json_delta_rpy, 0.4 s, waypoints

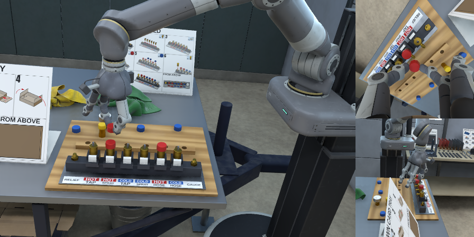R 700 90 166, 1 -2 -100, 55 -84 2, 23, tips 0 -25 175, 30 102 174, 0 21 177, -30 98 175. Camera 699 988 707, -18 -85 -49, -98 15 10

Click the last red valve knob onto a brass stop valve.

{"arm": {"position": {"x": 52.3, "y": 24.6, "z": -15.5}, "rotation": {"roll": 0.3, "pitch": 0.0, "yaw": -23.0}, "grip": 0.05, "thumb": {"thumb_x": 0.0, "thumb_y": 12.7, "thumb_z": -4.5}, "index": {"index_x": 0.0, "index_y": 5.4, "index_z": -4.3}, "middle": {"middle_x": 0.0, "middle_y": -18.0, "middle_z": -7.0}, "ring": {"ring_x": 0.0, "ring_y": -3.6, "ring_z": 1.8}}}
